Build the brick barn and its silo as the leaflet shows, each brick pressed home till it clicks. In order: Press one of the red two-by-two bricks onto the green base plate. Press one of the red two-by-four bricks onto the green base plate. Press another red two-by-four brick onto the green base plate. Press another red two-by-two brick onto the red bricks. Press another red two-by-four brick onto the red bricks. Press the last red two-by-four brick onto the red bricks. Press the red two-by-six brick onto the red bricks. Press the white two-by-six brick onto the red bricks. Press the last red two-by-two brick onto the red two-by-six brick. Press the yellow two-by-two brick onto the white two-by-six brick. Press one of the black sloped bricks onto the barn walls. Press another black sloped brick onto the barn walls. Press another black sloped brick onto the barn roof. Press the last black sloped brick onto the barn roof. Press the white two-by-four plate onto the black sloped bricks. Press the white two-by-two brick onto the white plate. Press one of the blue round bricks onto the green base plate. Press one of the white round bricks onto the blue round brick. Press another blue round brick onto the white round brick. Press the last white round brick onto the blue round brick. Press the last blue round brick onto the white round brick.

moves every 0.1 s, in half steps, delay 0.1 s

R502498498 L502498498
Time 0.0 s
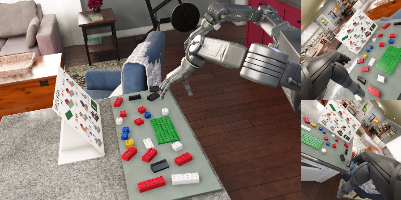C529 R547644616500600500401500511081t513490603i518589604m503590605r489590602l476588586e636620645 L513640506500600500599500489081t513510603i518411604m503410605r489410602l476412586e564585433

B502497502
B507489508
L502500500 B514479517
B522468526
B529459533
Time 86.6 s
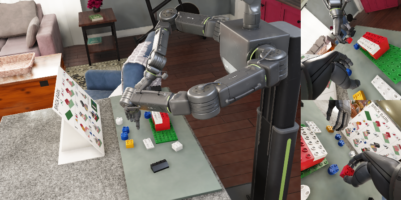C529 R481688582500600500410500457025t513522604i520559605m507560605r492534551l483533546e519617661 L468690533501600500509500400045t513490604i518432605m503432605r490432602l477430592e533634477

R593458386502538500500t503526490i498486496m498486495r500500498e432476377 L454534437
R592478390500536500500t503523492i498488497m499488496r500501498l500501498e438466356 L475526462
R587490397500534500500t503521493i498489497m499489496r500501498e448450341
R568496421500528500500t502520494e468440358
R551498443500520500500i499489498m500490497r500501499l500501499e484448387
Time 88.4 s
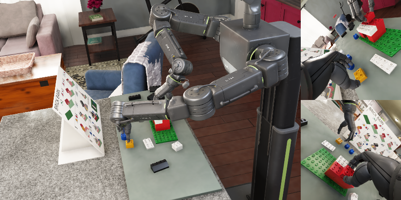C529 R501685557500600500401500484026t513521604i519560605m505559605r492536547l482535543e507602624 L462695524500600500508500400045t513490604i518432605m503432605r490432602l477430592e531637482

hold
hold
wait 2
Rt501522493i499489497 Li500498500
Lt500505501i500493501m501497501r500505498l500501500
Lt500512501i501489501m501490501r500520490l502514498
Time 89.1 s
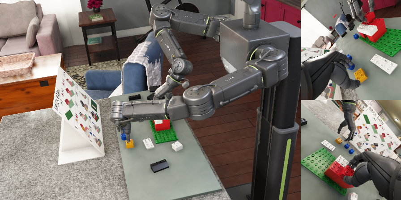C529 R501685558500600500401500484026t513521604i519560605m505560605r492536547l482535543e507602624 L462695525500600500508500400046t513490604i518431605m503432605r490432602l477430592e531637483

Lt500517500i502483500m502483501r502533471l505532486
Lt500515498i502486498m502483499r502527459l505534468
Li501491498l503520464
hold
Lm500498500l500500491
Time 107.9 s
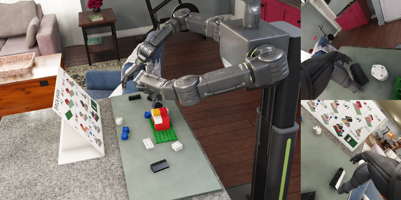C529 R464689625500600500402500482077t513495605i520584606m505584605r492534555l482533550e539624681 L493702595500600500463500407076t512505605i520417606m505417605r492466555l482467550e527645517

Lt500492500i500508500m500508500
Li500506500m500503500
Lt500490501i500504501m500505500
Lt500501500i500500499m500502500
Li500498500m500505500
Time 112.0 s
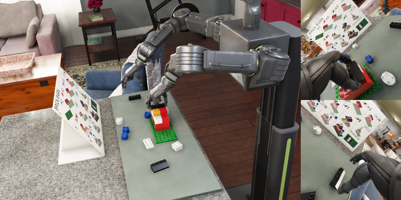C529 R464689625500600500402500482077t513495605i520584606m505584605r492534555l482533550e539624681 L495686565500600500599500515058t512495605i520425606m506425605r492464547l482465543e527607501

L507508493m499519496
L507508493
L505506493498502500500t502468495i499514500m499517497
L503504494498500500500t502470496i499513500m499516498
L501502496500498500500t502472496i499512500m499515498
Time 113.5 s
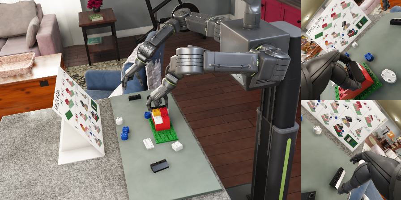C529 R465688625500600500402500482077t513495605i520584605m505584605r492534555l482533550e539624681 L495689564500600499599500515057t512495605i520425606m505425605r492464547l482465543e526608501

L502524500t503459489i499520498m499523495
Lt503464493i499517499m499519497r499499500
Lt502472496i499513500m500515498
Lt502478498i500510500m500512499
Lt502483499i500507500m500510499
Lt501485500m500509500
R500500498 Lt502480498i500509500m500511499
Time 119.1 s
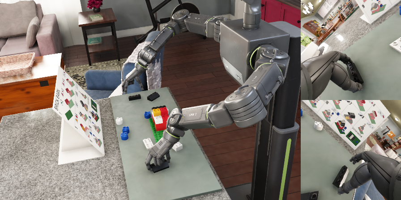C529 R464695625500600500402500482077t513495605i520584606m505584605r492534555l482533550e538626680 L492704487500600500592500539062t513499604i520425605m505425606r492467556l482467550e559623448

Lt501482500i499506500m500506499r500499499l500500499
Lt502468496i499515499m500513498r500500498l500500498
Lt502460492i499520499m500518497r500500497l501500498
L502496500t502464493i499518499m500517497l501499498
L503484507500502500500t502467494i499517499m500516497r500500498l501499498
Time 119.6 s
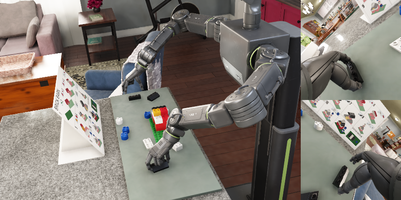C529 R464695625500600500402500482077t513495605i520584606m505584605r492534555l482533550e538626680 L492704487500600500592500539058t513495604i520425605m505425605r492466553l482467548e559623448

L503470519t502471496i499515500m500514498r500500498e493482505
L507458548500506500500t501475497i499513500m500512499r500500498l500500498e480474515
L511452580500510500500t501478498i499511500m499510499r500500498
L512448613500512500500t501480499r500500498l500500498
L515448635500516500500r500500498
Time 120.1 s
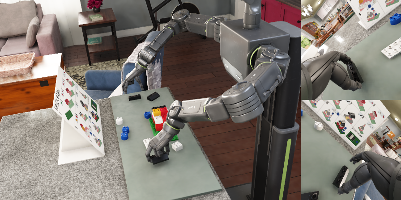C529 R464695625500600500402500482077t513495605i520584606m505584605r492534555l482533550e538626680 L493697498500600500594500535059t513496605i520425605m505425605r492466550l482466545e555619451

L517448648500516500500t501479498r500499498l500499498e426476566
L519450654500518500500t502472496i499514499m500513498e420468582
L520448656500518500500t502466494i499518499m500517497e417448599
L520450656502518500500r500499499e421428616
L519452648502518500500t502468494i499517499m500516497e432426622
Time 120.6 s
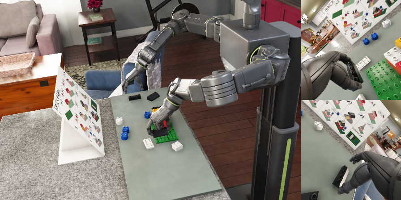C529 R464695625500600500402500482077t513495605i520584606m505584605r492534555l482533550e538626680 L495688524500600500597500526058t513495605i520425605m505425605r492466548l482465543e543615462

L519458636500516500500e446424622
L515466607500514498500t502471495i499516499m500515498r500499499e464444600
L511478576t501473496i499514499m500513498e476466571
L508498544502506500500t501476497i499512499m500511498e484492542
L505516521t501479498i499511500m500510499e488508525
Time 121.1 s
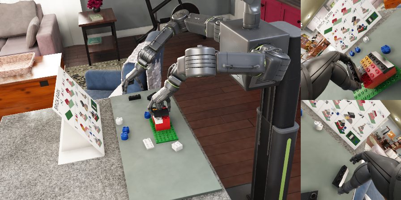C529 R464695625500600500402500482077t513495605i520584606m505584605r492534555l482533550e538626680 L498682548500600500599500516058t513496604i520425605m505425605r492464547l482465543e532602485

L503526508t501481499i499510500m500509499e490518515
L501524506t501483499i499509500m500508499
L501518504500500500500t501484499
Lt501482499
L504506501t501480499i500510500m499509499
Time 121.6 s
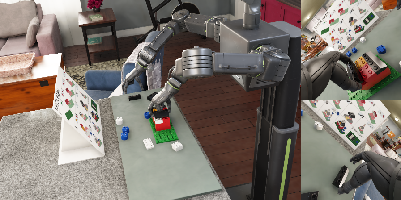C529 R464695625500600500402500482077t513495605i520584606m505584605r492534555l482533550e538626680 L498686549500600500599500516059t513496604i520425605m505425605r492464547l482465543e531604487

Lt501479498i500511500m499510499
L502500498t501478498m500511499
Lt501476498i499512500
hold
Lt502477498
hold
Lt502476498m499512499
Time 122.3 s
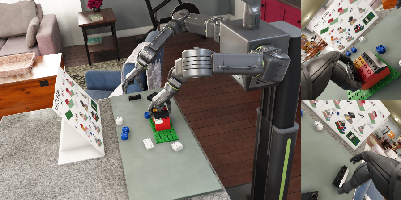C529 R464695625500600500402500482077t513495605i520584606m505584605r492534555l482533550e538626680 L498686550500600500599500516059t513496605i520425605m505425605r492464547l482465543e531605488

hold
L503498496
Lt501475497i499513500m500512498
Lt501474497
hold
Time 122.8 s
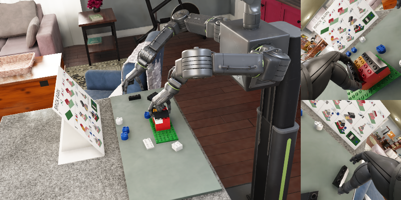C529 R464695625500600500402500482077t513495605i520584606m505584605r492534555l482533550e538626680 L498686549500600500599500516058t513496605i520425605m505425605r492464547l482465543e531605487

Li499514499
Lt501473496m500513498
hold
L504502501
L503506505t500475497i500512500m500511499
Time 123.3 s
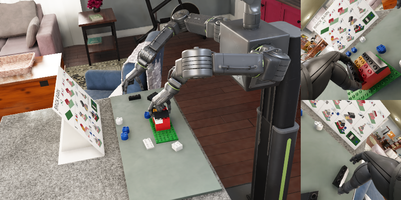C529 R464695625500600500402500482077t513495605i520584606m505584605r492534555l482533550e538626680 L498686549500600500599500516058t513496604i520425605m505425605r492464547l482465543e531605487

L503508507t500478498i500511500m500510499
L503506507500502500500t500480498i500510500m500509499
L503504505500500500500t501482499i499509500
L504502501500498500500m500509499
Lt501483499m500508499
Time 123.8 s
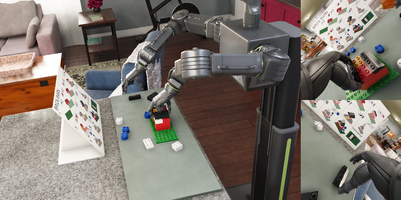C529 R464695625500600500402500482077t513495605i520584606m505584605r492534555l482533550e538626680 L498687551500600500599500515059t513496604i520425605m505425605r492464547l482465543e530606488

L500500498500502500500t501482499
Lt501480499i499510500m500509499
L502500498500498500500t501479498m499510499
L504502499t501478498i499511500
L504504499500500500500t501477498m500511499
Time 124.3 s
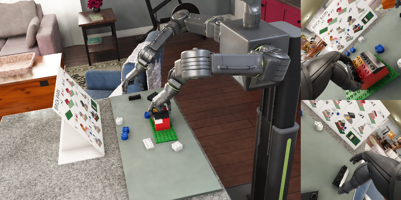C529 R464695625500600500402500482077t513495605i520584606m505584605r492534555l482533550e538626680 L498688551500600500599500516059t512496604i520425605m505425605r492464547l482465543e530606489

L502508498t503467494i499517499m500516497
L503514496t503463493i499519499m500518497
L503520496t503462492i499520499m500519497
L503526496t503464493m500518497
L503526496t503465493i499518498m500517497
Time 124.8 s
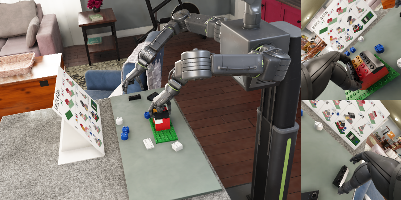C529 R465695625500600500402500482077t513495605i520584606m505584605r492534555l482533550e538626680 L498688551500600500599500515058t513495604i520425605m505425605r492464547l482465543e530607489

L501524496t502466494i499517499m500516498
Lt502468495m500515498
L503520496t502470495i499515499m500514498
Lt502471496i499514499m500513498
Lt502472497m500512499
Lt501473497i499513500
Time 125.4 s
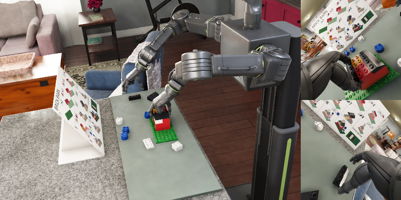C529 R465695625500600500402500482077t513495605i520584606m505584605r492534555l482533550e538626680 L498689551500600500599500516058t513496604i520426605m505426605r492464547l482465543e530608489

R500512498 L503522496t501475497i499512500m500511499
R500534498 L503526496t501476498i499511500m500510499
R500548498 L503528496
R500550498 Lt501475498i499512500
R500540498 L503518496
R502528498 L503500496e499496504
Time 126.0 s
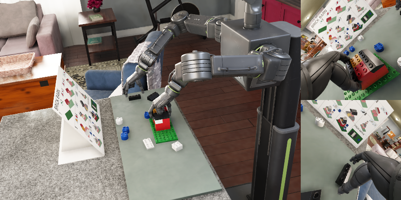C529 R464701625500600500402500482077t513495605i520584606m505584605r492534555l482533550e536628679 L498691550500600500599500515058t512496604i520426605m506425604r492464547l482465543e529609489

R502516498t500506500i500495500m500495500 L505490497t501487500i500506500m500505500e502488502
Rt500511500i500489500m500489500 L504486499t500499500i500499500m500500501
Rt500504501i500499500m500498500 L504484499t500501500m500499500
Rt500517500i499493500m500492499r500500498l500500499 L504484499t500501500i500498500m500499500
Rt502534495i499484500m500484498l500500498 L503476496t500502500i500498500m500498500
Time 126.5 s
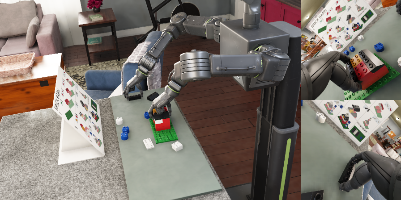C529 R464705625500600500402500482064t513502605i520578606m505578605r492534555l482533550e536629678 L498689550500600500599500515062t512499604i520424605m506424605r492464547l482465543e530607489

Rt503543489i498477498m500478496r500500497 L501460494t500502500i500497500m500497500
R505488495l501500498 L491450480500506500500t500507500i500493500m500492500r500500502l500500501
R508470485t503541489i498476498m499477496r500500498l501500498 L478452458500516500500t500505500i500495500m500495500r500501503l500502505
R520452458500502500500i499477498r500500498 L459466430500530500500t500491500i500507500m499508500r500502508l501502507e543474421
R539440425t502540489m499478496r500500498l500500498 L444486399500542500500t500487500i500513500m499513500e554488403
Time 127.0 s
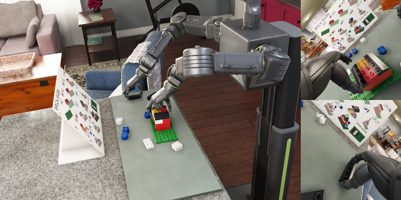C529 R465703625500600500402500482057t513506605i520576606m505576605r492534552l483533547e536629678 L496683548500600500599500513075t512505604i520418605m506417605r492465549l482466545e532603485

R556436391 L431502377502552500500t500488500i500512500m500512500e561506394
R570436364500502500500t502538490i499479498m500480496r500500498l500500498 L424514364502556500500i500504500m500503500e564532390
R576438351t502534493i499482499m500482497r500500498e433482442 L421518358502558502500t501481498i499510500m500509499r500500499l500500498e563550398
R581436344500502498500t501526496i499487499m500487498r500500498l500501498 L419522357500560502500t500498500i500501500m500501500r500500501l499500500e554562415
R581436342t501517499i499491500m500491499r500501498 L421522360500558502500t501488498i500507499m500507499r500500499l500500499e541558439
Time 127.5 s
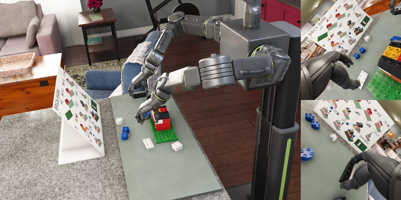C529 R476690602500600500401500483058t513505605i520576606m505576605r492534549l482533544e527625671 L482683524502600500597498477036t513483604i520435605m505434605r492466554l482467549e546607462

R583436342500502500500t500512499i499494500m500494499e404448379 L422520366499556504500t500507501i500497500m500497501r500500501l500500501e523542467
R583446344500502500500t500511500i500495501m500494500l500501499e407422356 L432518383501548506500e512562475
R580460352500502500500t501518499i500492500m500491499r499501500e419406333 L448518412501538506500
R569476372t502526497i499487500m499487499l500501500e440410338 L468516443501526504500m500499500
R554488401500502500500t502535493i499483499m499483497r499501500e462424365 L486512468
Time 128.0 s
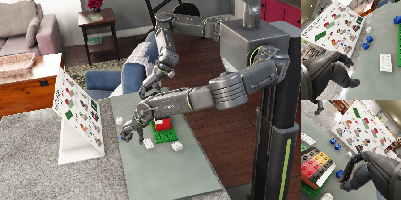C529 R489681574500600500401500485059t513504605i520576606m506576605r492535547l482535543e512616651 L469687502501600500586499448043t513488605i520433605m505432605r492466555l482467550e549615456

R537498437500502500500i499483499e481444402
R521508469t503536493i499481499m500481497e493466438
R510512489t502533494i499482499m500482497e499476465 L501498504
R504510499t502530495i499484499m500484498e501484480
R502508502t502529495i499485499m500485498e502488488
